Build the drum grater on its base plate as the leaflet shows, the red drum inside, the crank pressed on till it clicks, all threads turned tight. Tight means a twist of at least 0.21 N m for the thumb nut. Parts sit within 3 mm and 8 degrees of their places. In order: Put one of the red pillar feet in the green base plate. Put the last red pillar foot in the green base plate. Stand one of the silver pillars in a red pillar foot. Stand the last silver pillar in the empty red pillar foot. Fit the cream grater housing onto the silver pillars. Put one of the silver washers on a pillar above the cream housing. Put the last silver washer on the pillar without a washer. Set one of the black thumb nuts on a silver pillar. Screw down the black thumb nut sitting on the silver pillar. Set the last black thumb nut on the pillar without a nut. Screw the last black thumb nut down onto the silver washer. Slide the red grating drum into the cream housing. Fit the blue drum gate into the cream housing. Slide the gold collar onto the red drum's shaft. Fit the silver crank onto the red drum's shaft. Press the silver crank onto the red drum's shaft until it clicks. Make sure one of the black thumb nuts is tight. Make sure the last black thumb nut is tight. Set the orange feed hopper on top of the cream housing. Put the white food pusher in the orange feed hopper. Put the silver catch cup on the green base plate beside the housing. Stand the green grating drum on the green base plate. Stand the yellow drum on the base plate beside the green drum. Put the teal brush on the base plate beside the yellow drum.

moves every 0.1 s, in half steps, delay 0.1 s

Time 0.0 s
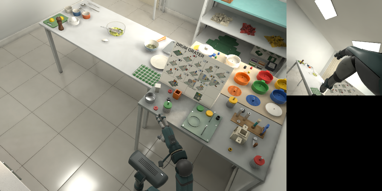C552 R528737387465554576488416554096t515488623i521606624m504606625e564817306

hold
E500510
E500535
E500569
E500600
E500615
E500611
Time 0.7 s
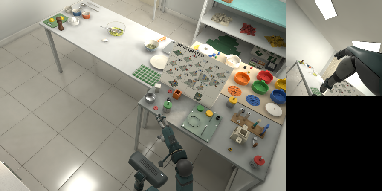C552 R528737387465554576488416554096t515488623i521606624m504606625e564817306

E500586
hold
hold
hold
hold
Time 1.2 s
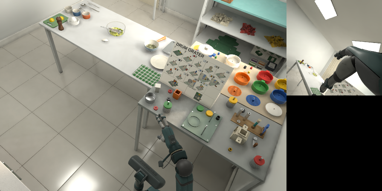C552 R528737387465554576488416553096t515488623i521606624m504606625e564817306

hold
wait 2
R500498500
R500494500e500494500
R500486500e501486499
R500476500e500476497
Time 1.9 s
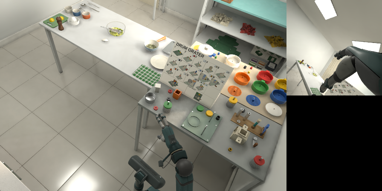C552 R528736387465554576488416554096t515488623i521606624m504606625e564816306

R500468500e501468499
R500462500e500460500
R500454500e498456507
R500446500e493454519
R500448500e493454517
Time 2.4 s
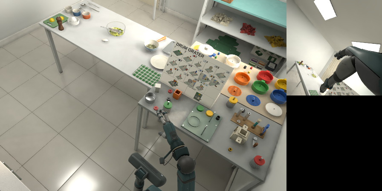C552 R528726387465554576488416553096t515488623i521606624m504606625e564808307

R500454500e498456504
R501458499e502458496
R500458500e500458497
R500456500e499458501
R500458500e501458499
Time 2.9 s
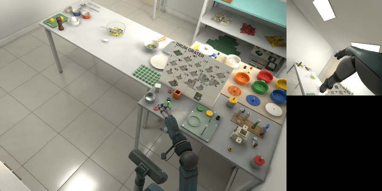C552 R528714387465554576488416554096t515488623i521606624m504606625e563796309

R500458500e500458500
R500458500e501458499
R500460500e502458496
R500456500e500458500
R500456500e500456500
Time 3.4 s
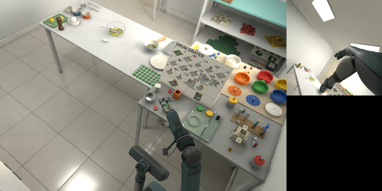C552 R528703387465554576488416554096t515488623i521606624m504606625e563785309

R499456501e500456503
R501456499e500458500
R500458500e502458496
R500458500e502456496
R501456499e500456500
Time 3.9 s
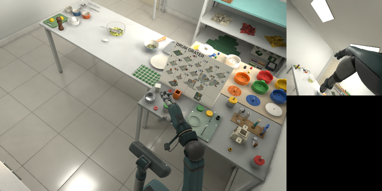C552 R528691387465554576488416554096t515488623i521606624m504606625e563774309

R500458500e501458499
R500458500e501458499
R500458500e500458497
R500456500e499456501
R500458500e501458499
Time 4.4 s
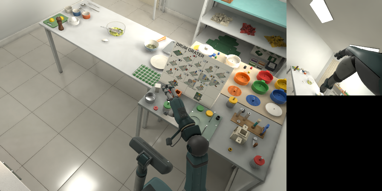C552 R528680387465554576488416554096t515488623i521606624m504606625e563762309

R500458500e500458497
R500458500e501458499
R500456500e499458501
R500456500e500458500
R500460500e503458492
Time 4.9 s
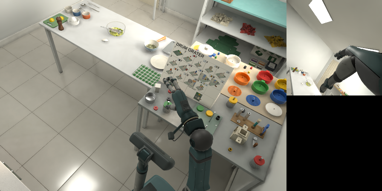C552 R528669387465554576488416553096t515488623i521606624m504606625e563751309

R500468500e508460476
R501478499e507472481
R501488499e503484492
hold
hold
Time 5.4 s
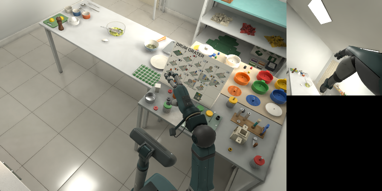C552 R528663387465554576488416554096t515488623i521606624m504606625e564743305

hold
hold
R500498500
R500496500
R500492500e500492500
R500484500e501484499
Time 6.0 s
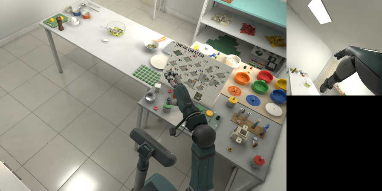C552 R528662387465554576488416553096t515488623i521606624m504606625e564743306

R500476500e500476497
R500470500e500470500
R500464500e500462500
R500456500e498458504
R500450500e495454512
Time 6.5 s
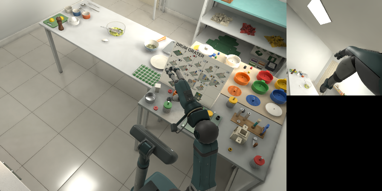C552 R528655387465554576488416554096t515488623i521606624m504606625e564736306

R500446500e493454519
R500450500e495454512
R500456500e500456500
R500456500e500456500
R501454499e499456501
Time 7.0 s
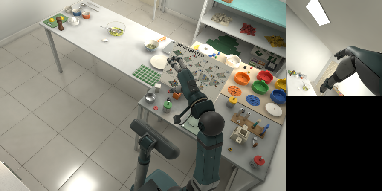C552 R528642387465554576488416554096t515488623i521606624m504606625e563724309

R500454500e499456501
R500456500e500456500
R500458500e502458496
R500458500e500458500
R500456500e500458500
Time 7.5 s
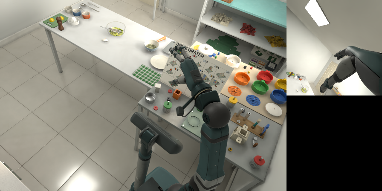C552 R528631387465554576488416554096t515488623i521606624m504606625e563713309

R500458500e502458496
R500456500e500456500
R501456499e500456500
R500458500e500458497
R500460500e502458496
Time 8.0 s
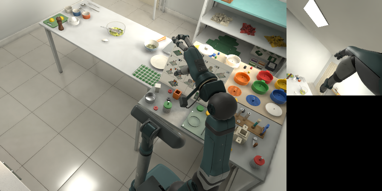C552 R528619387465554576488416554096t515488623i521606624m504606625e563701309

R501458499e502458496
R500456500e499456501
R500456500e499456501
R500456500e498456504
R500456500e500458500
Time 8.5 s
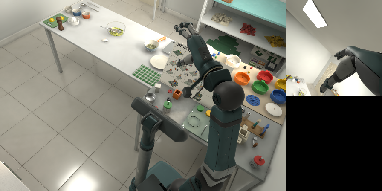C552 R528608387465554576488416554096t515488623i521606624m504606625e563690309

R500456500e499456501
R500458500e502458496
R500458500e500458497
R500458500e500458500
R500456500e499458501
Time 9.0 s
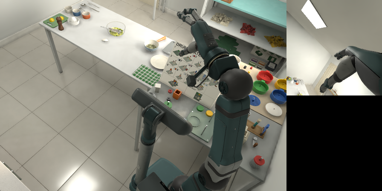C552 R528597387465554576488416554096t515488623i521606624m504606625e563679309

R500458500e500458497
R500458500e500458497
R501458499e500458500
R500458500e500458500
R500458500e501458499
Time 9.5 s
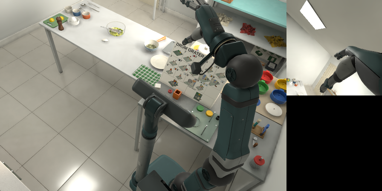C552 R528586387465554576488416554096t515488623i521606624m504606625e563668309

R500458500e500458497
R500458500e500458497
R500462500e503458492
R500468500e507462481
R501474499e508470482
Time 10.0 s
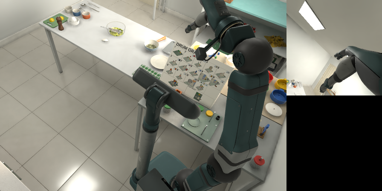C552 R528576387465554576488417554096t515488623i521606624m504606625e563657308

R501482499e503480492
R500490500e500490500
Re500498503
hold
hold
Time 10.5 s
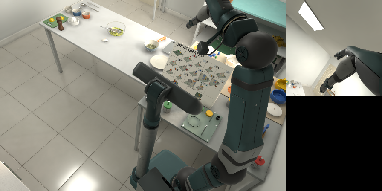C552 R528572387465554576488416554096t515488623i521606624m504606625e564652305

hold
hold
R500508521497502500500
R501518543494506500500
R502532574489510499500
R505542595486512499500
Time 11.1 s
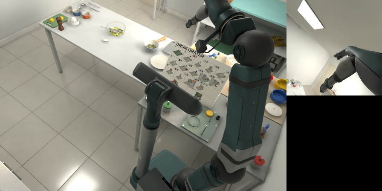C552 R528574391466555576489417555096t515488623i521606624m504606625e564652307

R510552610483514499500
R515560616482516500500
R522564614483516502500
R527568613483516502500
R530572608483514502500
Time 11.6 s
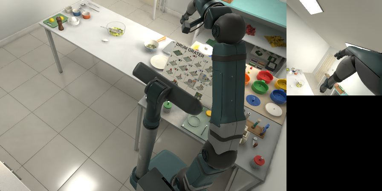C552 R531588418475566570496427568096t515488623i521606624m504606625e559651317

R533576605482514500500
R537580601483514502500
R539582597483514502500
R540586593481512503500
R541590590481512503500
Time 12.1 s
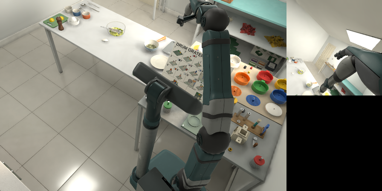C552 R539609445482577561507439579096t515488623i521606624m504606625e557651329

R542594586483512505500
R544596582484512503500
R541600576483510502500
R541604573481510503500
R540608569481510506500
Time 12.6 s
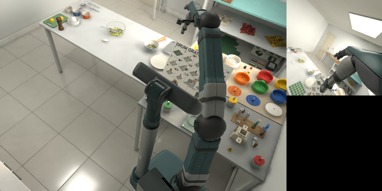C552 R549634467485585550517453586096t515488623i521606624m504606625e558653341

R539610564483510505500
R538612557483510505500
R535616554481510506500
R534620550481508506500
R530622546483508505500
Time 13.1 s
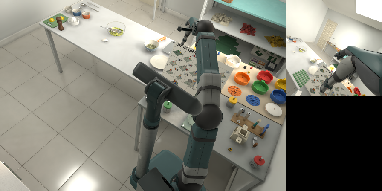C552 R559664483484592536527469591096t515488623i521606624m504606625e560657354

R528622540483508505500
R525624534481508506500
R521628529481506506500
R517630525481506506500
R512630519483506505500
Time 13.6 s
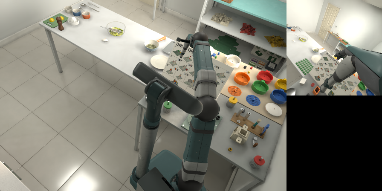C552 R565697492481596521534486593096t515488623i521606624m504606625e562663366

R509626513483504505500
R507610507484504503500
R504590504487504504500
R501560501491502502500
R503534500496502501500
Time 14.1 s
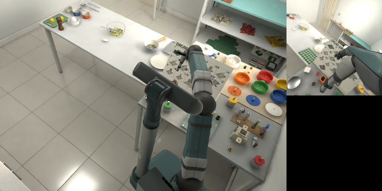C552 R567727495478597508539501592096t515488623i521606624m504606625e563670375

R501514499
hold
hold
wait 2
Rm500499500
Ri498500500m500485500
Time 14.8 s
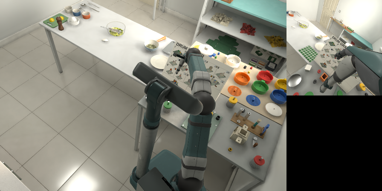C552 R567732495477597506539503592096t515488623i521606624m504606625e563671376

Ri496500500m500453485
Ri495500500m501444465
Rm502456453
Ri498500500m502481463
hold
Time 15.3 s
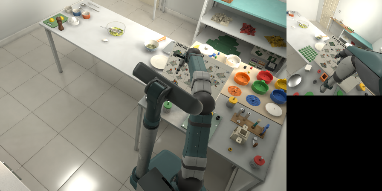C552 R567732495477597506539503592072t515488623i516604624m505546586e563671376

hold
Rm500499498
R501510501t500511501i499489501
R501526507
R504550513501502501500t500514501i500487501
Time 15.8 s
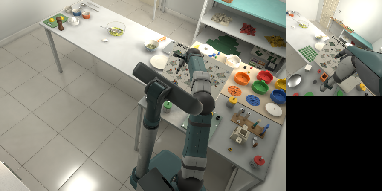C552 R567733496477597506539503592063t515493624i515599625m506543575e563671377

R503570519503504503500t500512500i500488500
R504586523503504503500t500513500i500487500
R506594524503504503500t500512500i500488500
R506598524503504503500t500507500i500495500m500500499
R506598524503504503500t501522497i502480497m500500497
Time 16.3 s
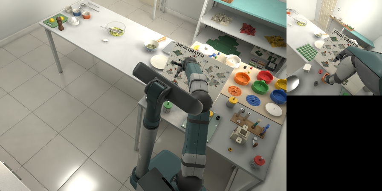C552 R568753501475597509542503591035t515512624i515580625m506543575e564677383

R504596526503504503500t500503500i500497500m500501500
R504596526505504503500t500501500i500497500m500500501
R506596524505504503500t500493501i499508501
R507596526503506503500
R507596526503504503500t500498500
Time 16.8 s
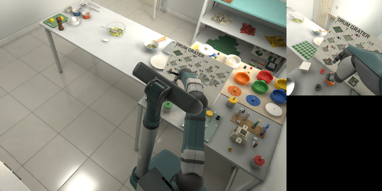C552 R569779508473596512546501589027t515517624i516575625m506543574e565690393

R506598524504504502500
R506594524505504503500
R504590523504504504500
R505580520503504503500
R503562516
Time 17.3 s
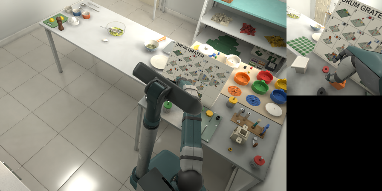C552 R570803515471595515549501587029t515516624i515577625m506543574e566710402

R504540510503502500500
R503524506503502500500
R503514503
R501506501
R500504500
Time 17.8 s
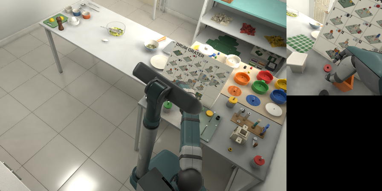C552 R571812517471594517550500587029t515516624i515577625m506543574e567720405

R500502500
hold
hold
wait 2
R503512524
R505526544
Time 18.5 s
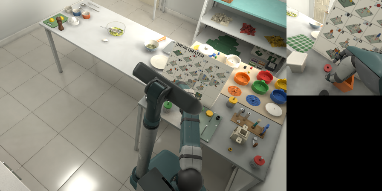C552 R571812517471594517550500587029t515516624i515577625m506543574e567720405

R504538534
R501538513
R500536500
R501534499t500506500i500496500
R501526501
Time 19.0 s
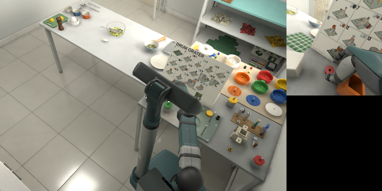C552 R571820523471594517550500587029t515516624i515577625m506543574e567738406

R500514500i500496500
hold
Rt500506499i500494499m500500497
Rt500508499i501492499
Rt500508499i501492499m500500497
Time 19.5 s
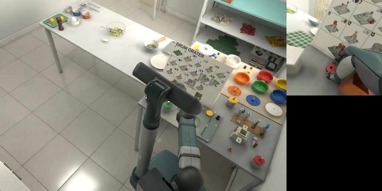C552 R571824523471594517550500587021t516522624i515572625m506543574e567742406

Rt500508499i501493499m500500497
Rm500500497
Rt500508499i500493499m500500497
Rt500509498m500500497
Rm500500497
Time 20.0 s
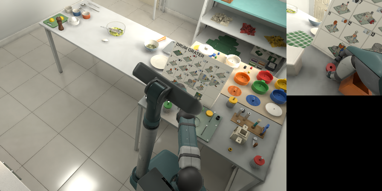C552 R571824523471594517550500587016t516524624i516569625m506543569e567742406

Rt500509498i501492498m500500497
R501498499
R501476499m500501497
R504446499t500507499i501493499
R510410493500502500500t499504499i500496499m500501499
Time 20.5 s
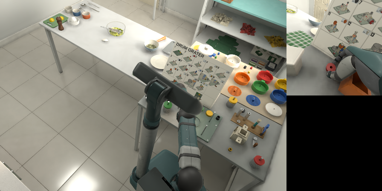C552 R571822523471594517550500587016t516525624i515569625m506544565e567740406

R521390487500504500500i500497500m500500502
R534382478500506500500t500504499m500500503
R548388467500508500500
R565402455499510501500i501495499
R577416445497512500500t501505500i501494499
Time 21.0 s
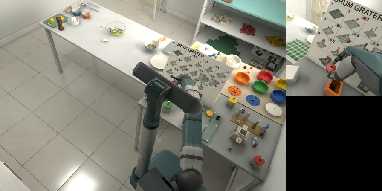C552 R578796519471594519553499585017t515525624i515570626m506544566e570712403

R586432434497514500500t501506499i501493498m500500499
R589446425500516500500t501508499i501492498
R592462420500516500500i501492498m500500498
R592474414497516500500t501509498m500501498
R591486410497518500500
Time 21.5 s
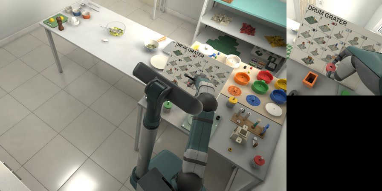C552 R599779502474594523564499577016t516525624i515569625m506544565e577689391

R589494404500518500500
R585504400500518500500t500507499m500500499
R580510398497518500500t500508498
R575520395497518500500i501492498
R569526395500518500500
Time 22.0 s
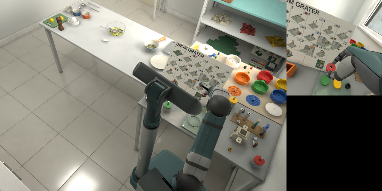C552 R621778477478594526576500565017t516525624i515569625m506545563e584677378

R560530403500518500500
R550532415499514501500
R533528441497510500500
R519520464500506500500i501493499
R509512484t500505499i500496499m500500501
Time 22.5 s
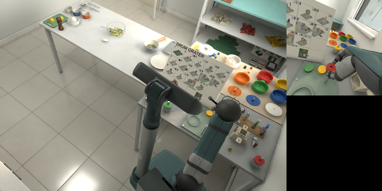C552 R635785455481594529584500554016t516525624i515569625m506545563e589673370

R505506493t500503500i500497500m500499502
R503504497497500500500m500499503
Rm500499503
Rt501504499m500500503
hold
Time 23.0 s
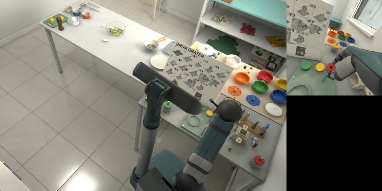C552 R636787452482594528585501553017t515525625i515570625m506544565e590673370

hold
R500502497
R499506496503502500500
R499508496
R500508497
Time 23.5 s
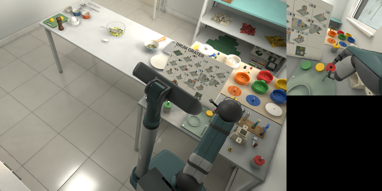C552 R636788452482594529585500553017t516525624i515570625m506544567e591674370

R500508500
R500508500
R500506500
R500510500
R500528500
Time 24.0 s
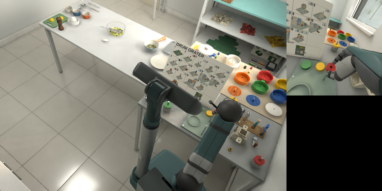C552 R636790452482594529585500553017t516525624i515570625m506544567e591675371

R500550500
R500574500
R501590499
R501596499
R501590499
